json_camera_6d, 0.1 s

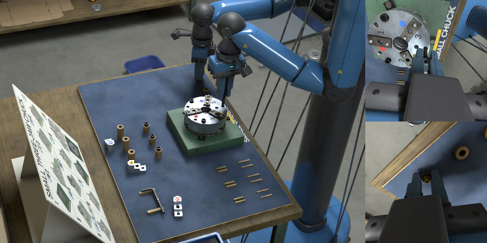R 56 -160 2018, -3 75 66, -15 65 -74, 20. L 119 -87 1765, -5 75 66, 93 -20 29, 12. Base. Camera 1250, 4 -75 -66
{"right": {"position": [0.056, -0.160, 2.018], "rotation": [0.987, 0.128, -0.094, -0.155, 0.651, -0.743], "gripper": 0.020}, "left": {"position": [0.119, -0.087, 1.765], "rotation": [-0.352, -0.635, 0.688, 0.935, -0.203, 0.291], "gripper": 0.012}, "base": [0.000, 0.000, 0.000]}

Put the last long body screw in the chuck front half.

{"right": {"position": [0.056, -0.160, 2.018], "rotation": [0.987, 0.128, -0.093, -0.155, 0.651, -0.743], "gripper": 0.020}, "left": {"position": [0.118, -0.077, 1.774], "rotation": [-0.353, -0.629, 0.692, 0.935, -0.209, 0.287], "gripper": 0.000}, "base": [0.000, 0.000, 0.000]}
